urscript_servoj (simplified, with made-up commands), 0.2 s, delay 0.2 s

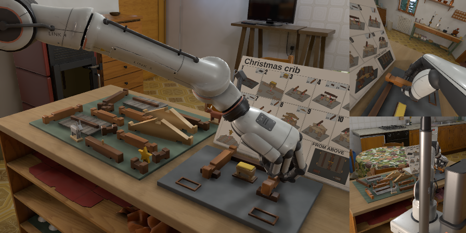R joints 60 53 60 -42 33 65, 479 -775 65, 29 -14 -95, -22 -97 7, 15, tips 21 47 177, 34 84 178, 9 83 178, -14 61 80, -31 59 72. Torso joints 474. Base. Camera -260 -804 502, 85 35 -39, 39 -92 1
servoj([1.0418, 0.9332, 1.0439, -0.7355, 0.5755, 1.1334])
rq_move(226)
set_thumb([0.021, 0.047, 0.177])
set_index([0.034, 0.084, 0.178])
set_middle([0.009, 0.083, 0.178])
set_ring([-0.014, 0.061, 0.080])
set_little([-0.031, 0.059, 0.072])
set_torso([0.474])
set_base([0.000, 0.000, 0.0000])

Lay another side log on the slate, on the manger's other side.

servoj([1.0383, 0.9323, 1.0515, -0.7569, 0.5655, 1.1579])
rq_move(253)
set_thumb([0.022, 0.058, 0.174])
set_index([0.033, 0.078, 0.176])
set_middle([0.008, 0.079, 0.176])
set_little([-0.030, 0.059, 0.073])
set_base([0.000, 0.000, -0.0001])
